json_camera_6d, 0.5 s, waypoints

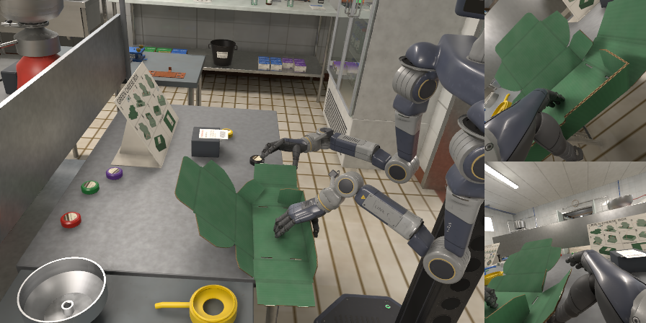R 131 6 1414, -45 78 -43, -82 -55 -14, 96, tips 14 -13 122, 21 105 124, 4 106 125, -13 107 121, -28 103 103. L 168 215 1234, -7 85 53, 99 12 -6, 96, tips 16 9 123, 21 -105 124, 4 -107 125, -13 -107 122, -28 -104 102. Base. Camera 840, 6 -85 -53
{"right": {"position": [0.131, 0.006, 1.414], "rotation": [0.342, -0.289, -0.894, -0.823, -0.551, -0.137], "gripper": 0.096, "thumb": [0.014, -0.013, 0.122], "index": [0.021, 0.105, 0.124], "middle": [0.004, 0.106, 0.125], "ring": [-0.013, 0.107, 0.121], "little": [-0.028, 0.103, 0.103]}, "left": {"position": [0.168, 0.215, 1.234], "rotation": [0.113, -0.520, 0.847, 0.991, 0.122, -0.057], "gripper": 0.096, "thumb": [0.016, 0.009, 0.123], "index": [0.021, -0.105, 0.124], "middle": [0.004, -0.107, 0.125], "ring": [-0.013, -0.107, 0.122], "little": [-0.028, -0.104, 0.102]}, "base": [0.000, 0.000, 0.000]}

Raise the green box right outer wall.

{"right": {"position": [0.090, 0.013, 1.365], "rotation": [0.072, -0.461, -0.885, -0.946, -0.314, 0.087], "gripper": 0.096, "thumb": [0.017, -0.009, 0.123], "index": [0.022, 0.105, 0.124], "middle": [0.004, 0.107, 0.125], "ring": [-0.013, 0.107, 0.121], "little": [-0.028, 0.105, 0.103]}, "left": {"position": [0.173, 0.228, 1.242], "rotation": [0.121, -0.524, 0.843, 0.993, 0.069, -0.099], "gripper": 0.085, "thumb": [0.016, 0.008, 0.123], "index": [0.021, -0.106, 0.125], "middle": [0.007, -0.094, 0.128], "ring": [-0.013, -0.107, 0.122], "little": [-0.028, -0.104, 0.102]}, "base": [0.000, 0.000, 0.000]}
